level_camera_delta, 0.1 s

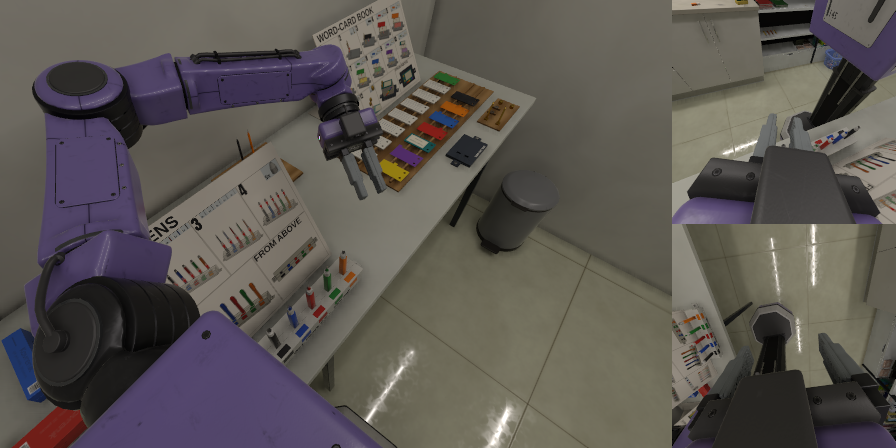R 346 257 83, 0 100 0, 81 0 -59, 94. L 57 395 359, 36 49 -79, -93 9 -37, 22. Base. Head 36 54. Camera 673, 0 81 59, 100 0 0

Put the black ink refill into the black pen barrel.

R499500500 L515499567495460490500 B500500500 E499500
